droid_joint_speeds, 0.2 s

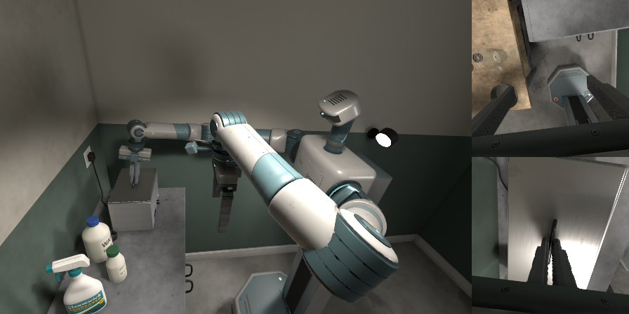R joints 83 25 -67 49 -106 92 -69, 828 -280 203, 12 9 -99, -99 0 -12, 7. L joints 124 40 -94 110 -59 97 -108, 499 180 438, 0 0 -100, 0 -100 0, 128. Torso joints 830. Camera 601 663 906, -22 -83 -50, -97 19 12

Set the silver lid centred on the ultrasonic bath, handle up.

[-0.01, 0.01, 0.01, 0.00, 0.01, 0.00, -0.05, 0.83, 0.00, 0.00, 0.00, 0.00, 0.00, 0.00, 0.00, 0.00, 0.000]
